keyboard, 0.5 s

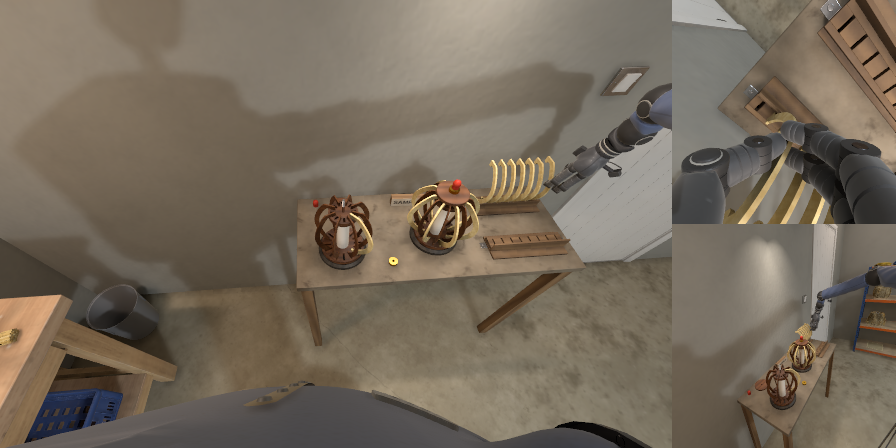R 759 704 704, -14 97 22, -69 7 -72, 0, tips 0 -9 175, 15 6 176, -15 9 178. Base. Head 8 53. Camera 869, -1 80 60, 100 1 0

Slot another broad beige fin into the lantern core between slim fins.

> d1 r33 thumb 0 12 -8 index 0 -10 -6 middle 0 -11 -7
